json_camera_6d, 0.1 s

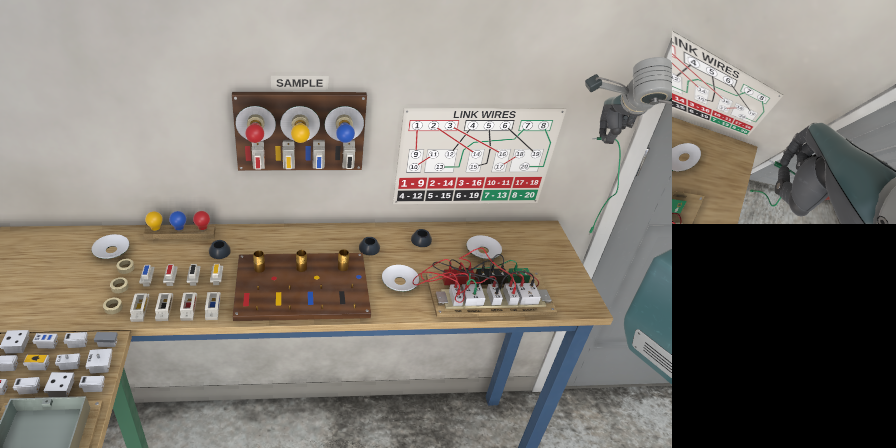R 609 -190 1341, -4 78 63, 20 -61 77, 0, tips 16 38 107, 19 53 109, 7 46 62, -10 44 55, -22 43 50. Base. Camera 1916, 3 -78 -63
{"arm": {"position": [0.609, -0.190, 1.341], "rotation": [-0.979, -0.159, 0.128, 0.199, -0.610, 0.767], "gripper": 0.000, "thumb": [0.016, 0.038, 0.107], "index": [0.019, 0.053, 0.109], "middle": [0.007, 0.046, 0.062], "ring": [-0.010, 0.044, 0.055], "little": [-0.022, 0.043, 0.050]}, "base": [0.000, 0.000, 0.000]}

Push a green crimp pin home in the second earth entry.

{"arm": {"position": [0.608, -0.182, 1.346], "rotation": [-0.973, -0.175, 0.148, 0.225, -0.605, 0.764], "gripper": 0.000, "thumb": [0.019, 0.054, 0.098], "index": [0.022, 0.037, 0.099], "middle": [0.007, 0.046, 0.061], "ring": [-0.010, 0.044, 0.055], "little": [-0.021, 0.042, 0.050]}, "base": [0.000, 0.000, 0.000]}
